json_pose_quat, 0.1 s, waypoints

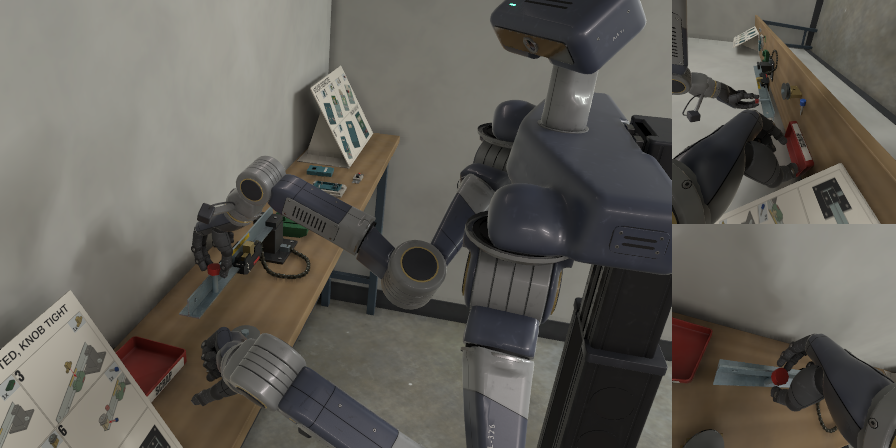R 599 -42 134, -1 1 -100, 91 -41 -1, 32, tips 14 24 124, 24 70 125, 7 70 126, -10 40 66, -21 39 59. L 479 248 114, 71 0 -71, -2 100 -2, 20, tips 15 -22 124, 15 -71 125, 7 -44 74, -10 -40 66, -21 -39 59. Base. Camera 157 867 721, 20 -88 -44, -97 -24 5
{"right": {"position": [0.599, -0.042, 0.134], "rotation": [0.006, -0.839, -0.545, -0.001], "gripper": 0.032, "thumb": [0.014, 0.024, 0.124], "index": [0.024, 0.070, 0.125], "middle": [0.007, 0.070, 0.126], "ring": [-0.010, 0.040, 0.066], "little": [-0.021, 0.039, 0.059]}, "left": {"position": [0.479, 0.248, 0.114], "rotation": [0.383, -0.014, 0.924, -0.007], "gripper": 0.020, "thumb": [0.015, -0.022, 0.124], "index": [0.015, -0.071, 0.125], "middle": [0.007, -0.044, 0.074], "ring": [-0.010, -0.040, 0.066], "little": [-0.021, -0.039, 0.059]}, "base": [0.000, 0.000, 0.000]}

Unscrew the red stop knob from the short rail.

{"right": {"position": [0.600, -0.042, 0.135], "rotation": [-0.001, -0.956, -0.293, 0.001], "gripper": 0.019, "thumb": [0.015, 0.029, 0.124], "index": [0.024, 0.063, 0.125], "middle": [0.007, 0.063, 0.126], "ring": [-0.010, 0.040, 0.065]}, "left": {"position": [0.479, 0.249, 0.114], "rotation": [0.387, -0.015, 0.922, -0.007], "little": [-0.022, -0.039, 0.059]}, "base": [0.000, 0.000, -0.001]}
